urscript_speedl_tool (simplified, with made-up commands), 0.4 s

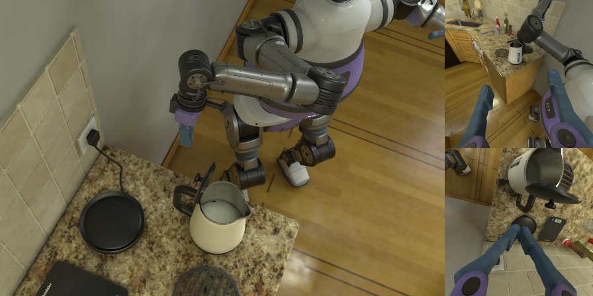R 2 1052 608, -6 97 -25, -30 -25 -92, 0. L 642 930 816, -81 40 -42, -56 -32 77, 100. Camera 1367, 7 87 49, 100 -9 0

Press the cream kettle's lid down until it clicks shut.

right: speedl(in_tool([-0.004, 0.113, 0.091, -0.55, 0.84, 0.00]), a=5)
right: rq_move(255)
left: speedl(in_tool([0.000, 0.000, 0.000, 0.00, 0.00, 0.00]), a=5)
left: rq_move(0)
